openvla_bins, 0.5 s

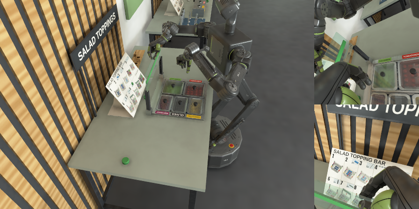R -28 -315 1581, -13 97 21, -98 -15 12, 0, tips 15 40 124, 22 54 125, 7 53 125, -10 43 56, -22 42 51. L 181 -228 1496, 5 73 69, 32 64 -70, 43, tips 15 -18 124, 24 -75 125, 6 -75 126, -10 -40 66, -22 -39 60. Base. Camera 2019, -5 -73 -68

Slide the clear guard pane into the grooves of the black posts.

130 138 143 121 128 129 0 128 128 128 128 128 128 128 128 128 128 128 128 128 128 128 128 128 128 128 128 128 113 128 128 128 128 128 128 128 128 128 128 128 128 128 128 128 128 128 128
